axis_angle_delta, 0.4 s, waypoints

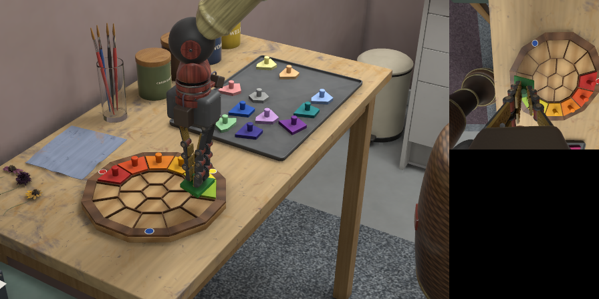R 642 123 949, 0 0 -100, 96 -28 0, 12. Base. Camera 339 1233 1721, 18 -83 -53, -98 -21 0

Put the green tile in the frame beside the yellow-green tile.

position: 0.0 0.0 -1.7; rotation: 0.09 -1.00 0.00 0.4; gripper: 0.0
